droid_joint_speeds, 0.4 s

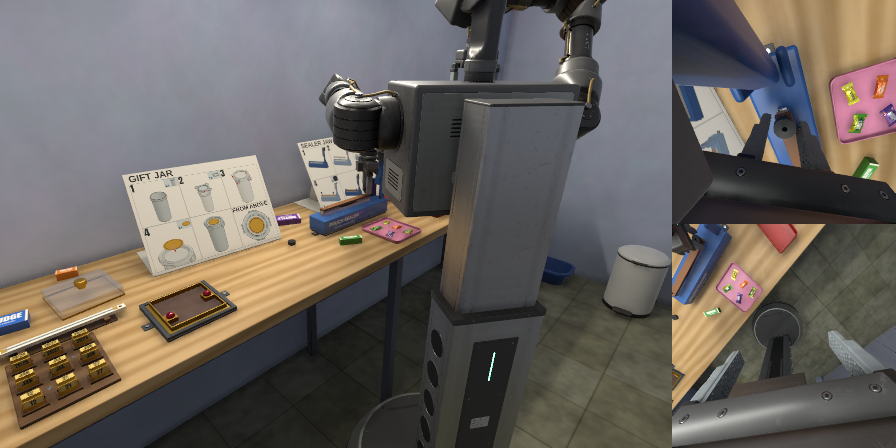R joints 143 26 -90 120 -84 53 -173, 353 -157 477, 0 0 -100, 0 -100 0, 110. L joints 97 -1 -123 61 -64 22 68, 624 80 107, 0 0 -100, -100 -6 0, 34. Torso joints 775. Base. Camera -757 459 563, 91 -17 -39, -18 -98 1

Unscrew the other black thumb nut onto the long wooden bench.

[-0.01, 0.01, 0.00, 0.01, 0.01, -0.01, 0.01, 0.00, -0.05, 0.01, 0.11, -0.06, -0.11, -0.07, 0.45, 1.00, 0.003, 0.000, 0.000, 0.000]
